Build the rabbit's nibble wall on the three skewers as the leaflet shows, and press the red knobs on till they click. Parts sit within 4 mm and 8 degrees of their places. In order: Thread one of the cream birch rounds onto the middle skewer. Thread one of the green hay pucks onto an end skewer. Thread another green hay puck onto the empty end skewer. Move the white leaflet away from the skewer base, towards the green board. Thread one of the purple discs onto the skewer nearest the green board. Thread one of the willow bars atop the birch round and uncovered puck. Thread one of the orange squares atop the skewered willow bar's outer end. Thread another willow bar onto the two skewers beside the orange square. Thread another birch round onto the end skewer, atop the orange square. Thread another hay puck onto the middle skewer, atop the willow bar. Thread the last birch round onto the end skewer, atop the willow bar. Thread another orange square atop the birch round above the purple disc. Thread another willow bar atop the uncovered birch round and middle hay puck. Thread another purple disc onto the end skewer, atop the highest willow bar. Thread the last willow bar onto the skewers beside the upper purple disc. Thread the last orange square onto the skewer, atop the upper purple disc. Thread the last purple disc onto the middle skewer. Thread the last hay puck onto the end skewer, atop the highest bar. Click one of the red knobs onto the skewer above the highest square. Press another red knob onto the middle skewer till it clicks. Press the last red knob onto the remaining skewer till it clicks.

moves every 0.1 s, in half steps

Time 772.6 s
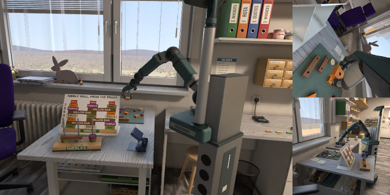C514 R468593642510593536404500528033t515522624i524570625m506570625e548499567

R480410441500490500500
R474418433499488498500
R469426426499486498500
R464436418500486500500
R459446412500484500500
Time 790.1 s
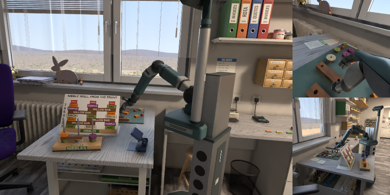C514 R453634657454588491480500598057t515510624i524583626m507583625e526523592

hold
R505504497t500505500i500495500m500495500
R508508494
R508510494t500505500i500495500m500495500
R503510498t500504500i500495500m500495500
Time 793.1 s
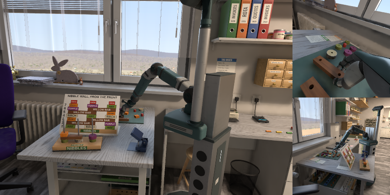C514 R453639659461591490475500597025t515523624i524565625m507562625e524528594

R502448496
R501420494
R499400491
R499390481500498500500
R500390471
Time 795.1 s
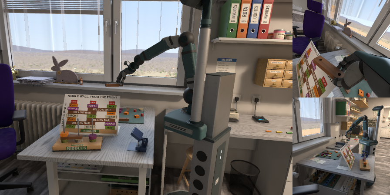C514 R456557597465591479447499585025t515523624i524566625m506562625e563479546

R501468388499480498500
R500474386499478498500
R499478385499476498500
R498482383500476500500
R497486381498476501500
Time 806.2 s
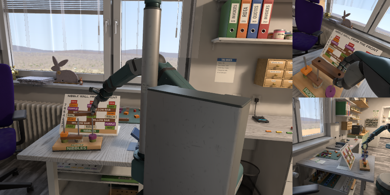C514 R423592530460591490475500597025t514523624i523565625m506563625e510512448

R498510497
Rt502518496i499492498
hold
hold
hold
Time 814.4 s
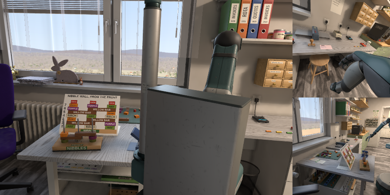C514 R617601524479594527580500560059t515509624i524584625m507584625e578489436

B509500502
B520500504
B531500506
B540500508
B549500510
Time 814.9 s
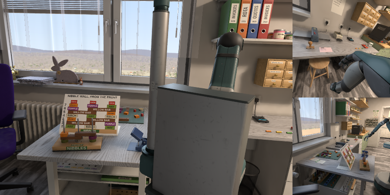C514 R622601534479594527579500562059t515509624i524584625m507584625e584489446

B556501512
B563501514
B567501514
B570501513
B571501515
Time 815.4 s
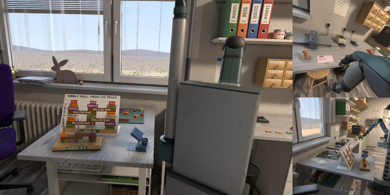C514 R636601567477594526575500566059t515509624i524584625m507584625e602489473

B571501514
B569501514
B565501513
B559501512
B552501510
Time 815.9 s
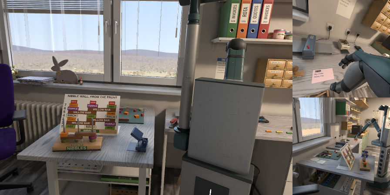C514 R648601597476594524572500569059t515509624i524584625m507584625e619489503

B544500508
B535500506
B525500505
B514500504
hold
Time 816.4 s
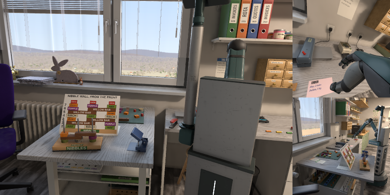C514 R653602610476594524571500571059t515509624i524584625m507584625e626489517

hold
hold
hold
hold
B501500504
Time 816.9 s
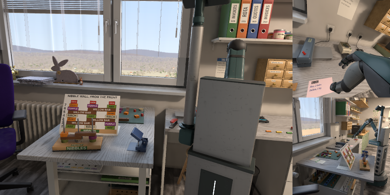C514 R653601610476594524571500571059t515509624i524584625m507584625e626489517

B504500511
B507500520
B509500529
R498500501 B512500538
B514501546
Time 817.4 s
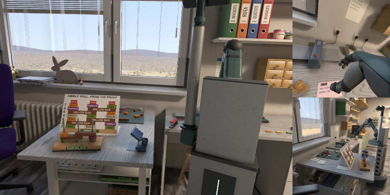C514 R641601618473594522564500577059t515509624i524584625m507584625e624489522

B517501553
B519501559
B521501565
R498500501 B523502572
R497500499 B525502577
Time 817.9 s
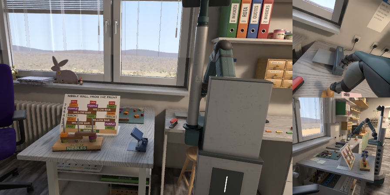C514 R608601632469594515544500590059t515509624i524584625m507584625e614489534

B526502579
R500500500 B526502581
B527502585
B528502586
B528502586
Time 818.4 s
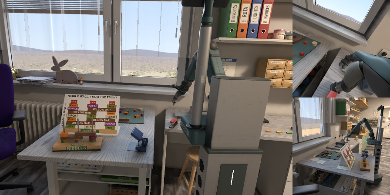C514 R563601639466594505515500599059t515509624i524584625m507584625e598489547

B528502587
B527502584
B526502582
B525502578
B523502574
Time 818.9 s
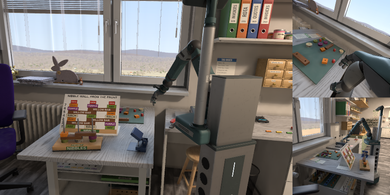C514 R519601632466594495485500599059t515509624i524584625m507584625e579489555

B522502569
B520502562
B519502556
B516501549
R500500500 B513501541
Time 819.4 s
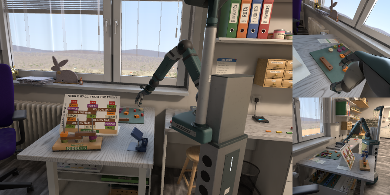C514 R489601619468594488465500594059t515509624i524584625m507584625e564489557

B510501533
R503498501 B508501525
B505501516
R503500501
hold
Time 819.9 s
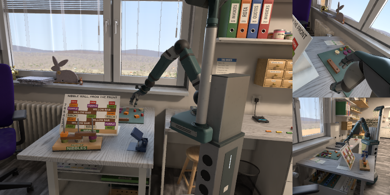C514 R482601615469594486459500591059t515509624i524584625m507584625e558489557

hold
hold
B501500500
B509500502
B523500506
B536500509
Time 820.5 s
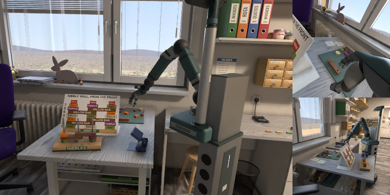C514 R478601615469594486458500591059t515509624i524584625m507584625e555489559

B540500508
B533500506
B519500503
hold
hold
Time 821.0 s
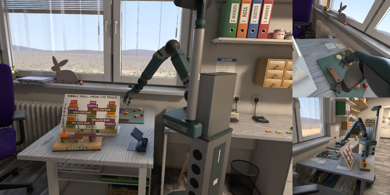C514 R468601625470594485457500590059t515509624i524584625m507584625e546489569

hold
hold
hold
hold
hold
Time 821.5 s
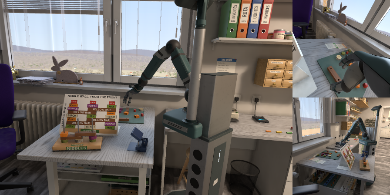C514 R468601624469594485456500590059t515509624i524584625m507584625e546489569

hold
hold
R490494514500502500500
R477492530
R462502550499506503500
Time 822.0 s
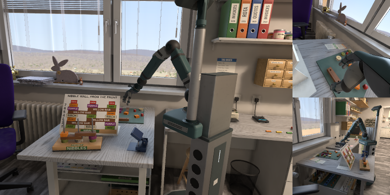C514 R465600627469594485457500590059t515509624i524584625m507584625e545490570

R451516567499508503500
R445526576499508503500
R448532576499506503500
R450534575501506504500
R450538575501508504500
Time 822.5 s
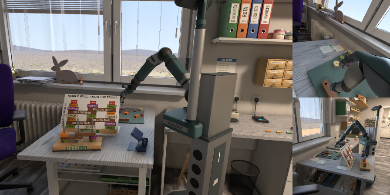C514 R453606643467593485462501592059t515509624i524584625m507584625e535503581

R451542574501508504500
R453546573501506504500
R455550572501506504500
R456554571501506504500
R461560567501506504500
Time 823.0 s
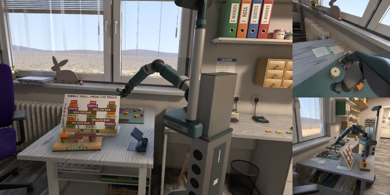C514 R439619663463592487467501595059t515509624i524584625m507584625e525524593

R467564561501506504500
R474560547
R484550530
R493536514
R497524507
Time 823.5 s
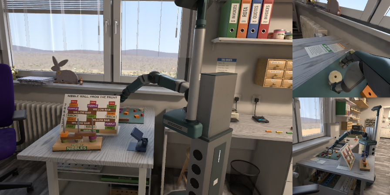C514 R433633673462592488470500595059t515509624i524584625m507584625e521544599

R499512503
R501504502
R501500502
hold
hold
hold
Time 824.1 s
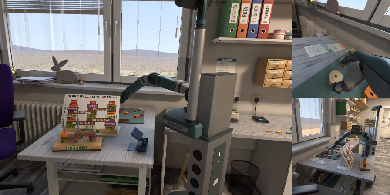C514 R433634674461591488470500595059t515509624i524584625m507584625e521546599

R494520499t500507500i500495500m500495500
R490540500
R493542500t500506500i500495500m500495500
R497528499t500504500i500495500m500495500
R500512500t500504500i500495500m500495500
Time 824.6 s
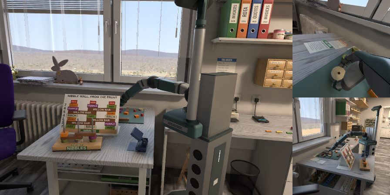C514 R432642673461591488470500595045t515517624i524577625m507577625e520553599

Ri500495500m500495500
Rt500504500i500495500m500495500
Rt500499500i500495500m500501500
Rt500506499i500498499m500498499
R500498500t501513498i499496499m499495499
R500492500t501519496i499493498m499492498
R500484500
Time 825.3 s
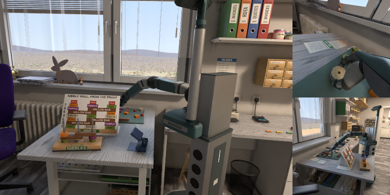C514 R432641674461591488470500595039t515520624i524573625m506574625e520553599

R499468498t501514497
R498448497t501511498i499493499m500494499
R497422492
R494400487500498500500
R489390481500496500500t500513498
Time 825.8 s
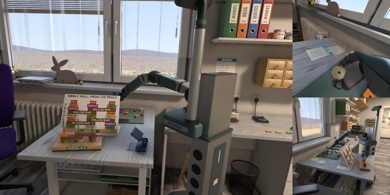C514 R431626672461591488469500595039t515519624i523573625m506573625e521540597

R485392474t500512498
R482396466499494498500
R478398460499492498500
R472402451500492500500t501513498
R468408442500490500500t501512498
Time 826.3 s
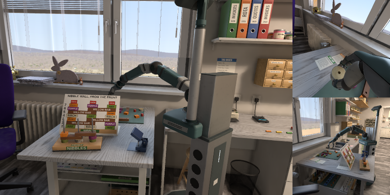C514 R426599663462591486464500593039t515519624i523573625m506573625e523524590

R467418433499490498500
R462422427500488500500
R459430422500488500500
R458436417500486500500t500512498
R459446412499486498500
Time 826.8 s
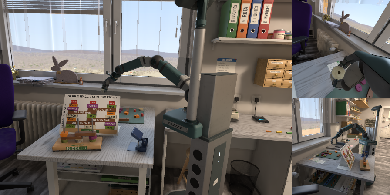C514 R416579644464591482455500589039t515519624i523573625m506573625e523514580

R459452407500486500500
R458458403500484500500
R458462398500484500500
R458468398500484500500
R459476397500484500500
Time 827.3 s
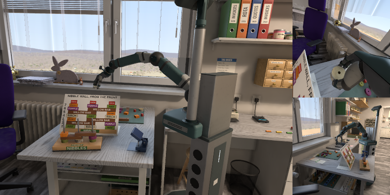C514 R406569620467591477443500582039t515519624i523573625m506573625e521509570

R460480394500484500500
R463486392499484498500t501513498m501494498
R464490389500484500500t501512498
R465496391500484500500t501513498
R466500390500484500500
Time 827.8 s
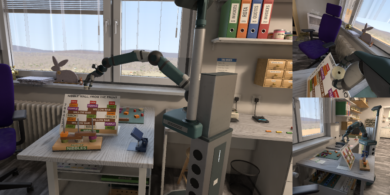C514 R397565592471591472431500572039t515519624i524573625m507573625e518508561

R468504389500484500500
R471508389500484500500
R474512390500484500500
R475516391500484500500
R476520390500484500500
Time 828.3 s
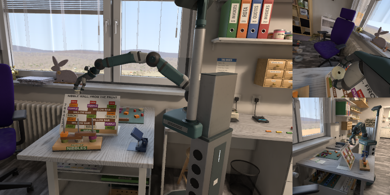C514 R390568565475592468421500561039t515519624i524573625m507573625e514510552

R478528392500484500500
R480534393500484500500t501512498
R481540394498484501500
R485546399498486501500
R487558405498486501500
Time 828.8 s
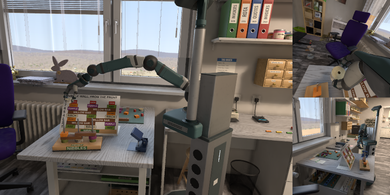C514 R385577538480591465413500550039t515519624i524573625m507573625e509516542

R489566416500488500500
R492566438500492500500
R496558462498496501500
R499540481498498501500
R500526493
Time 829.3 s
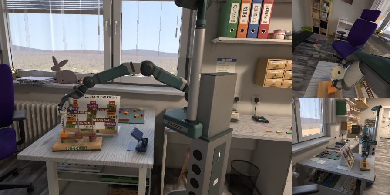C514 R383593524482591463410500544039t515519624i524573625m507573625e505523537

R501512497
hold
hold
hold
hold
R492508503504494499500
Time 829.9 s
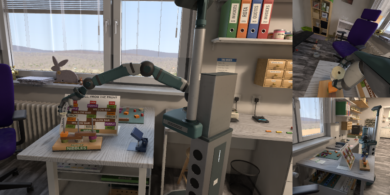C514 R383594523482591463410500544039t515519624i524573625m507573625e505523537

R488514503508492497500
R491516504506494498500
R497510502
R501508502
R500512500500500500500
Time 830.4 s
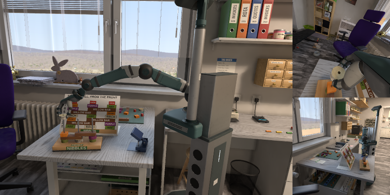C514 R381597524485593466408499540039t515519624i524573625m507573625e502528537

R500514500
R500512500
hold
hold
hold
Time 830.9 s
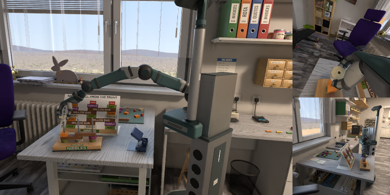C514 R381600524485593466408500540039t515519624i524573625m507573625e502529537

R500514500
R500534500
R500558500
R500572500
R503570501
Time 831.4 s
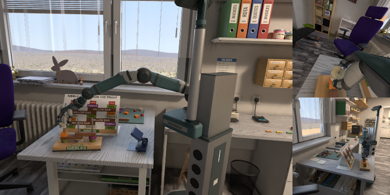C514 R381613524485593466408500540039t515519624i524573625m507573625e500534537

R501558502
R501538502
R501526502
R500514500
R500508500
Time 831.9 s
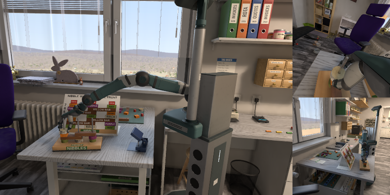C514 R381621524485593466408500540039t515519624i524573625m507573625e498539537

R500504500
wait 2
R500500500t501506499i500497499m500497499
R500498500t499500500i500499500m500500501
Rt500498500i500502500m500502500
R500494500t500496500i500504500m500504500
R500490500t500490500i500511500m500511500
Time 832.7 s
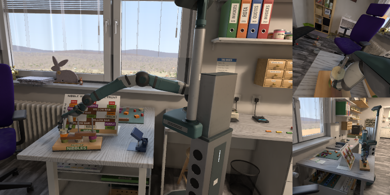C514 R381620524485593466408500540043t515517624i524575625m507576625e498539537

R501482502t500486500i500515500m500514500
R502466503t500490500i500511500
R504448507
R512424518502502499500
R521408531
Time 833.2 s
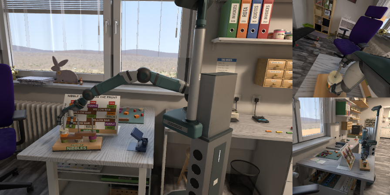C514 R382610526485593467409499541070t515504624i524589625m507589625e501531538

R530404545503504498500
R537412555503504498500
R542420566505504497500
R547428572505506497500
R550434577505506497500
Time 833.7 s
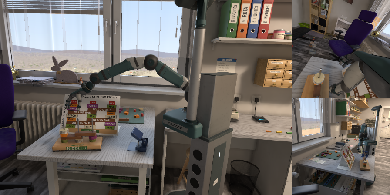C514 R392588540485594470410499544070t515504624i524589625m507589625e511512543

R552440581505506497500
R553446585507506496500
R554452587507506496500
R555458588507508496500
R554462591507508496500
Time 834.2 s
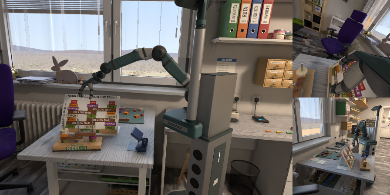C514 R406574562485596476413499550070t515504624i524589625m507589625e524499550

R554466594506508494500
R555470596506508494500
R555474598507508496500
R553476599507508496500
R551482601508508494500
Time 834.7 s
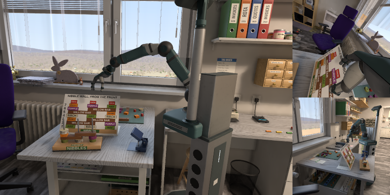C514 R420567586487598482417499556070t515504624i524589625m507589625e533493556

R551488603507508493500
R547492606506508494500
R546496607507510496500
R544502608507508496500
R542506609508508494500
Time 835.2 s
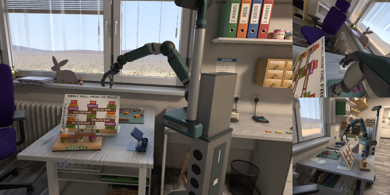C514 R432565612491599489422500562070t515504624i524589625m507589625e537492563

R540510608506508494500
R539516607506508494500
R536524606507506496500
R534530607507506496500
R532538604507506496500
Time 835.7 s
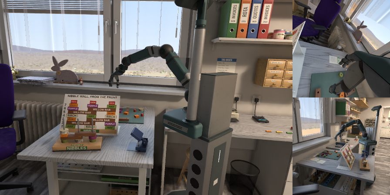C514 R441570640495600495426500567070t515504624i524589625m507589625e536498574

R531546600507506496500
R528556595505506497500
R526564589505506497500
R521578578505504497500
R518586563503502498500
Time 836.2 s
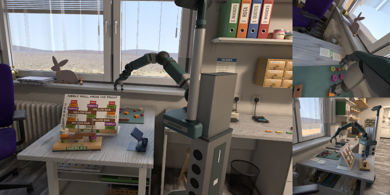C514 R447585663499600499429500571070t515504624i524589625m507589625e532509587

R514580542502502499500
R508566523
R504544509503500501500
R503526505
R502512503
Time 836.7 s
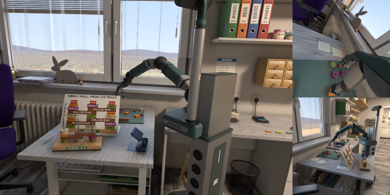C514 R449600669500600500430500571070t515504624i524589625m507589625e530517592

hold
R500502500
hold
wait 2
Rt505503501i500504500
Rt530518500i501516497m499511501
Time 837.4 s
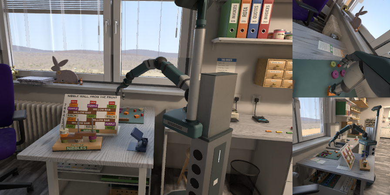C514 R449601669500600500430500571070t516504625i524590625m507589625e530517592

Rt552544488i502535487m499531498
Rt550566469i502544477m498546490
Rt519575455i502535478m498545481
Rt491560461i501518485m499532480
Rt481535475i500507493m499516487
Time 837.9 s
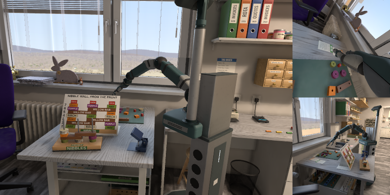C514 R449601669500600500430500571038t571589583i527640601m505646609e530517592

Rt488514491i500503496m500507492
Rt493504499
Rt497501501i498497503m500492507
Ri497498503m499493507
Ri497498503m499492507
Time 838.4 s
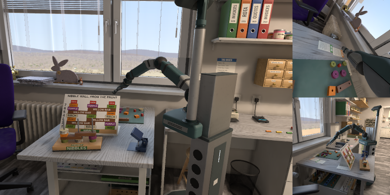C514 R449601669500600500430500571025t556603575i525641600m504647608e530517592

Ri499497503m499492507
Ri499495505m500492506
Ri500495505m500492506
Rm500491506
Ri500496504m500491505
